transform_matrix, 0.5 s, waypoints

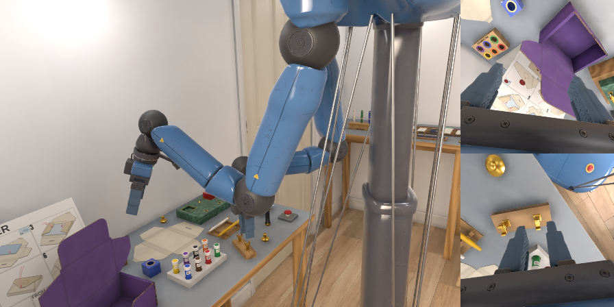R 288 -92 87, 0 -1 -100, -59 80 -1, 28. L 549 129 289, 32 10 -94, -30 95 0, 94. Base. Camera 63 971 697, 23 -93 -30, -97 -22 -7
right matrix: -0.804 -0.595 0.001 0.288 -0.595 0.804 -0.006 -0.092 0.002 -0.006 -1.000 0.087; gripper: 0.028
left matrix: -0.897 -0.303 0.322 0.549 -0.285 0.953 0.103 0.129 -0.338 0.000 -0.941 0.289; gripper: 0.094
base: 0.000 0.000 0.000

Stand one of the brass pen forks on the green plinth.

right matrix: -0.804 -0.595 -0.001 0.291 -0.595 0.804 0.001 -0.091 0.000 0.001 -1.000 0.039
left matrix: -0.897 -0.303 0.322 0.549 -0.285 0.953 0.102 0.129 -0.338 0.000 -0.941 0.289
